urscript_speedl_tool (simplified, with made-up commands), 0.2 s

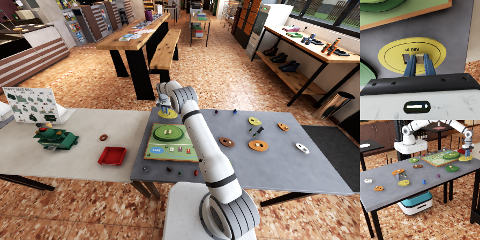R -120 680 701, 0 100 1, -98 -1 19, 17. Base. Camera 746, 0 74 67, 100 0 0

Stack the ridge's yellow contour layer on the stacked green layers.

speedl(in_tool([0.256, -0.069, -0.059, -0.03, 0.03, -0.18]), a=5)
rq_move(233)
set_base([0.000, 0.000, 0.00])
